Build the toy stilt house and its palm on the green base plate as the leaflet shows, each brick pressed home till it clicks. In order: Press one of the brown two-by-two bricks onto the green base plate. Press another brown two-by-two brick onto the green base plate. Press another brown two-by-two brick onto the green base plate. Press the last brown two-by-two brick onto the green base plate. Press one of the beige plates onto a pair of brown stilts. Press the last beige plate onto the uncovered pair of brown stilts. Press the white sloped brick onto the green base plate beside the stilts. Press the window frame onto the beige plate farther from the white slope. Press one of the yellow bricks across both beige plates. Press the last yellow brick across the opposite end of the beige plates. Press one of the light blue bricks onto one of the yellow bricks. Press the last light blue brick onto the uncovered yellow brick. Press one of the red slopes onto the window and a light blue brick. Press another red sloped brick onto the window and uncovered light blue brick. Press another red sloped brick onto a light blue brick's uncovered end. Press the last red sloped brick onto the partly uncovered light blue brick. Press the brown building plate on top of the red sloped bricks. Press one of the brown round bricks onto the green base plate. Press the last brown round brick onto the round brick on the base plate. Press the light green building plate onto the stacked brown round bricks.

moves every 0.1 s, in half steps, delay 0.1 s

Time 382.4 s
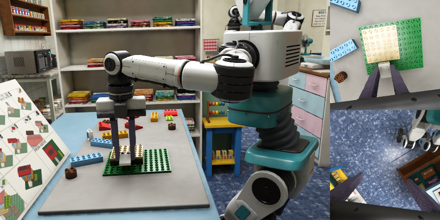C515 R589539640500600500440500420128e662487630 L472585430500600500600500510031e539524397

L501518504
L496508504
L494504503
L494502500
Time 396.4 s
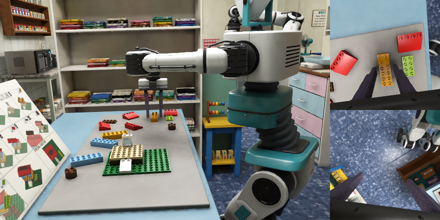C515 R589539640500600500440500420128e662487630 L484590563500600500600500503048e478522489

hold
L500500500500500500460
L500500500500500500460
L500500500500500500460
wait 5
L500500500500500500468
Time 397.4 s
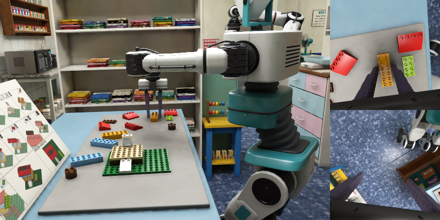C515 R589539640500600500440500420128e662487630 L484591563500600500600500503032e478522489

hold
L500488497
L499464496
L494446475
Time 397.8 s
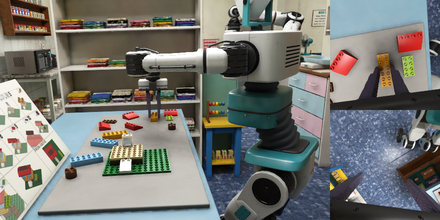C515 R589539640500600500440500420128e662487630 L484590563500600500600500503031e478521488

L489444441500498500500
L483450412
L480460401
L480470398499498499500
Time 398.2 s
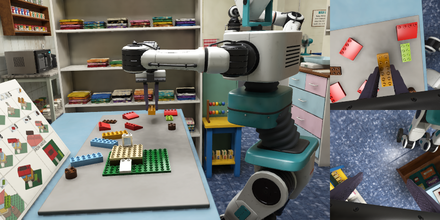C515 R589539640500600500440500420128e662487630 L482578552499600501600501504031e476517477

L480476395e511488398
L480476392
L479478394
L479480394499498499500
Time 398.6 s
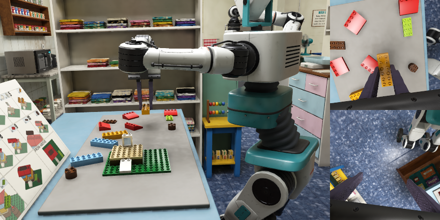C515 R589539640500600500440500420128e662487630 L478573532500600501600500505031e479514454

L479480394
L479480394
L479478394497498500500
L480478395
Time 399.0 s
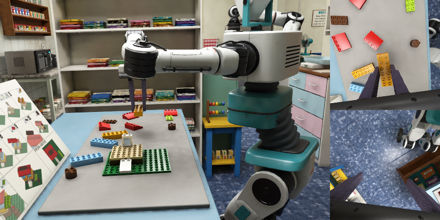C515 R589539640500600500440500420128e662487630 L473568509500600501600500506031e487516433

L480480395
L479480394499498499500
L479480394
L480484395499498501500
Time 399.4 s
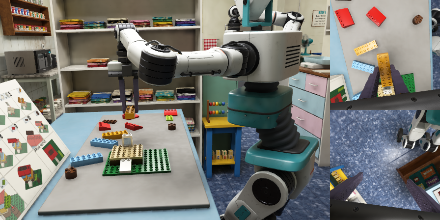C515 R589539640500600500440500420128e662487630 L468563483500600501600500507031e499517418

L479490394499498501500
L478502395
L479520400499498499500
Re500498500 L485536419e542514475
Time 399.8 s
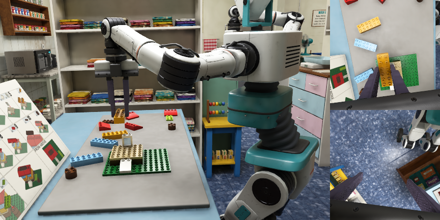C515 R589539640500600500440500420128e662487630 L464561460500600501600500508031e512519408

L492546452499498501500
L494540480
L499520493
L500504500
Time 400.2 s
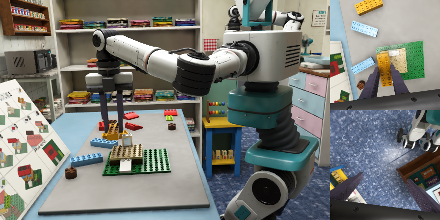C515 R589539640500600500440500420128e662487630 L462569448500600500600499510031e519521403

hold
hold
L501508501
L501520501
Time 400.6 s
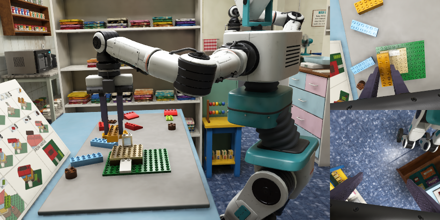C515 R589539640500600500440500420128e662487630 L461570448500600500600500510031e519521403

L501540501
L501554501
L503546497
L501528496
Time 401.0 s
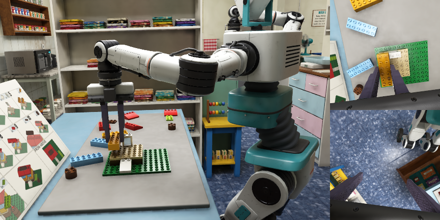C515 R589539640500600500440500420128e662487630 L462578448500600500600500510031e520521403

L503512500
L503504506
L501504507
hold
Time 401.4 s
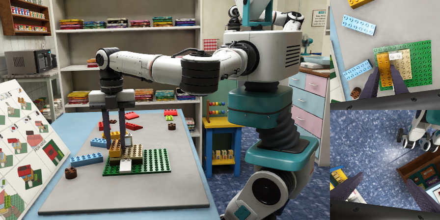C515 R589539640500600500440500420128e662487630 L462582448500600500600500510031e522521402

L499504504
L500510500
L500526500
L500542500
